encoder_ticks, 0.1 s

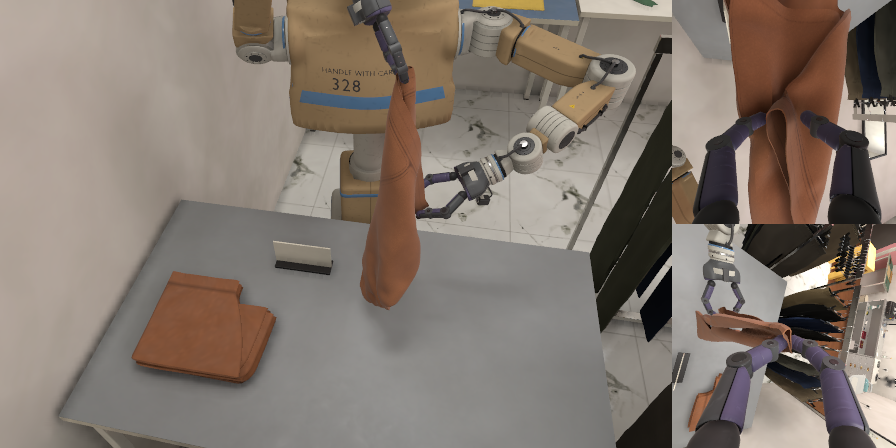R joints 151 -5 -94 55 -76 34 156, 434 34 691, 55 39 -74, 79 4 61, 0, tips 0 -3 146, 0 12 148. L joints 85 53 -91 108 -24 20 -15, 430 88 375, 17 -89 -42, 98 18 0, 38, tips 0 27 146, 0 -27 147. Torso joints 628. Base. Camera 1207 -50 1177, -67 -3 -74, -1 100 -4
3764,1987,973,2669,1181,2433,3819,0,0,-3,146,0,12,148,3020,2649,1009,3279,1770,2273,1874,38,0,27,146,0,-27,147,628,0,0,2048

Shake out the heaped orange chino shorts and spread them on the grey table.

3765,1988,974,2669,1181,2432,3819,0,0,25,128,0,-32,118,3020,2650,1009,3280,1771,2273,1874,29,0,22,146,0,-22,147,628,0,0,2048
